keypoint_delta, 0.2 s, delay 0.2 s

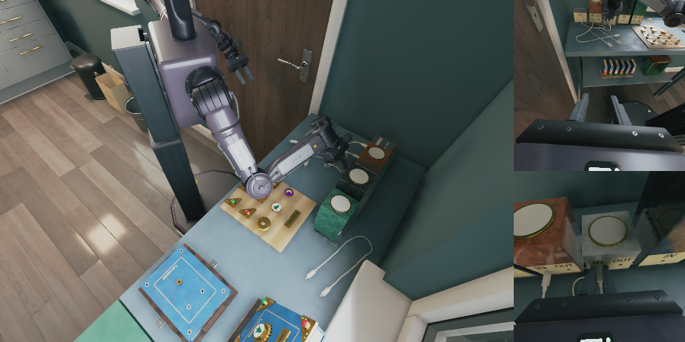R 357 788 593, 54 71 -45, -64 0 -77, 12. L -45 724 1109, 53 57 -62, -76 0 -65, 40. Base. Camera 835, 0 80 60, 100 0 0

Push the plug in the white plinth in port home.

R496499503510500514489500488 L498500501501500500501500500 B499501500
